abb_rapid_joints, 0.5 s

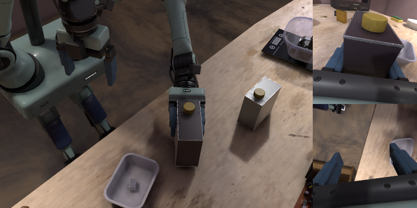R joints -75 35 -85 68 16 97 62, 356 -107 224, -1 0 -100, 91 42 -1, 94. L joints 17 38 28 96 106 33 19, 555 15 75, 67 -74 -11, -74 -67 0, 60. Torso joints 275. Camera 836 -399 724, -46 49 -74, 72 69 1
T_ROB_R: MoveAbsJ [-75.3,35.1,-85.1,68.1,16.0,96.6,61.8], vmax, fine, tool0;
T_ROB_R: g_MoveTo 94.0;
T_ROB_L: MoveAbsJ [17.1,38.0,27.7,95.9,106.4,33.3,19.2], vmax, fine, tool0;
T_ROB_L: g_MoveTo 60.2;
Set_torso [274.6];

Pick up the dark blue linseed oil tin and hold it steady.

T_ROB_R: MoveAbsJ [-67.5,50.4,-88.0,59.8,33.5,98.7,108.6], vmax, fine, tool0;
T_ROB_R: g_MoveTo 47.2;
T_ROB_L: MoveAbsJ [23.1,29.3,28.4,114.8,101.8,43.0,17.1], vmax, fine, tool0;
T_ROB_L: g_MoveTo 50.2;
